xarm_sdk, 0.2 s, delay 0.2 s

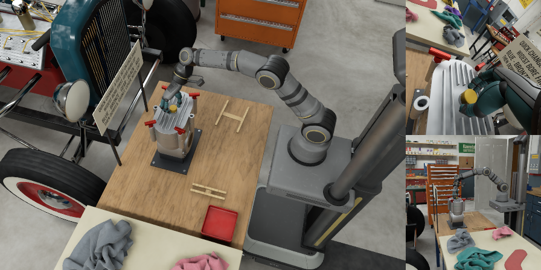R 600 3 1012, -9 6 -99, 64 77 -1, 34, tips 12 16 105, 20 62 105, 5 63 106. Base. Camera 262 759 2028, 16 -54 -83, -96 -29 1
arm.set_servo_cartesian([600.4, 3.2, 1012.2, -179.5, -6.2, 140.3])
arm.set_gripper_position(357)
arm.move_thumb(12.2, 15.8, 104.6)
arm.move_index(20.3, 61.9, 105.4)
arm.move_middle(4.7, 62.5, 105.7)
base.move(0.0, 0.0, 0.0)

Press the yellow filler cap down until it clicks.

arm.set_servo_cartesian([601.1, 3.8, 1025.7, -179.5, -5.9, 140.3])
arm.set_gripper_position(468)
arm.move_thumb(12.2, 10.7, 104.6)
arm.move_index(20.3, 67.9, 105.4)
arm.move_middle(5.7, 67.6, 105.7)
base.move(-0.1, 0.0, 0.0)
